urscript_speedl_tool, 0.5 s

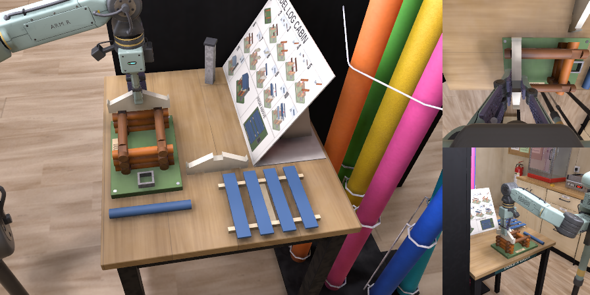R -182 645 781, 1 100 0, 18 0 -98, 15. Base. Camera 773, 2 73 69, 100 -3 0

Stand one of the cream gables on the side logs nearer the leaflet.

speedl(in_tool([-0.002, -0.001, 0.017, 0.00, 0.00, 0.00]), a=5)
rq_move(201)
set_base([0.000, 0.000, 0.000])
